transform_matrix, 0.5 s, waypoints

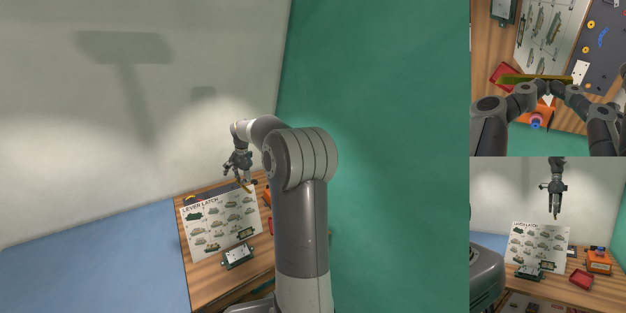R 614 22 360, 1 -1 -100, 87 49 0, 1, tips 0 -13 176, 30 97 176, 0 11 178, -30 95 177. Base. Camera 28 143 909, 82 -13 -56, -15 -99 0
matrix: -0.486 0.874 0.011 0.614 0.874 0.486 -0.011 0.022 -0.015 0.004 -1.000 0.360; gripper: 0.001; thumb: 0.000 -0.013 0.176; index: 0.030 0.097 0.176; middle: 0.000 0.011 0.178; ring: -0.030 0.095 0.177
base: 0.000 0.000 0.000

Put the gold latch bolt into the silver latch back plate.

matrix: -0.912 0.410 -0.003 0.491 0.410 0.912 -0.020 0.010 -0.005 -0.020 -1.000 0.280; gripper: 0.000; thumb: 0.000 -0.004 0.171; index: 0.030 0.098 0.175; middle: 0.000 -0.003 0.172; ring: -0.030 0.094 0.177
